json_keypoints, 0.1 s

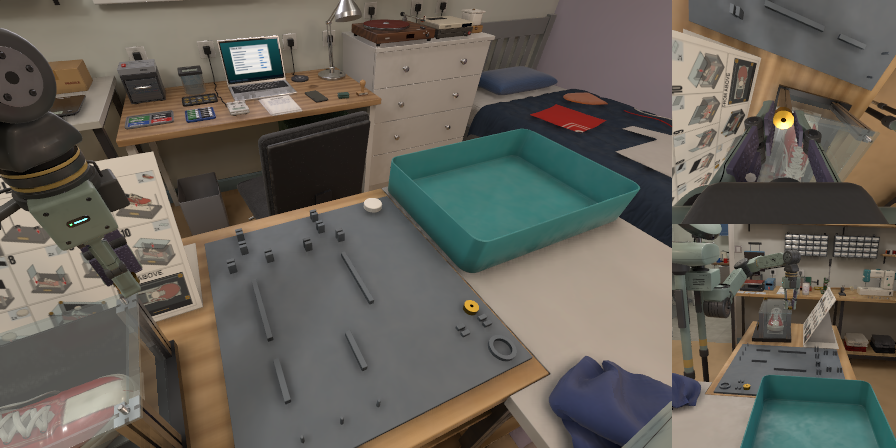R 593 75 213, 0 -1 -100, -98 -22 0, 24. Base. Head -29 41. Camera 230 -40 534, 66 -36 -66, -48 -88 0
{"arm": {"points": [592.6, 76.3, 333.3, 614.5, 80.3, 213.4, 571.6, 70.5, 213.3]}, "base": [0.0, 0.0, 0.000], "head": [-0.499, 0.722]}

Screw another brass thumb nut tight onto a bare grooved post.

{"arm": {"points": [591.5, 82.6, 330.3, 608.7, 85.5, 210.4, 575.2, 77.9, 210.3]}}
